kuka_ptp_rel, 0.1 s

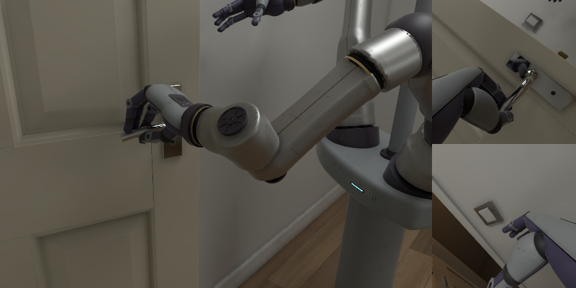R joints -26 -21 128 98 -36 -33, 394 -203 1164, 73 53 -44, 58 -81 -1, 106, tips 16 -12 136, 28 115 137, 5 116 138, -18 116 134. L joints 17 43 84 -98 -63 34, 684 204 1016, 51 -56 -65, -19 67 -72, 4, tips 17 -39 136, 23 -57 137, 5 -63 138, -12 -57 133. Camera 735 917 1282, -23 -90 -38, -97 24 2

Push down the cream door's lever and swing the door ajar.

R: PTP_REL {A1 -0.04, A2 -0.02, A3 0.01, A4 0.01, A5 -0.05, A6 0.00}
L: PTP_REL {A1 1.37, A2 0.93, A3 -2.82, A4 -1.84, A5 -2.51, A6 1.42}
L: GRIP(0.0)
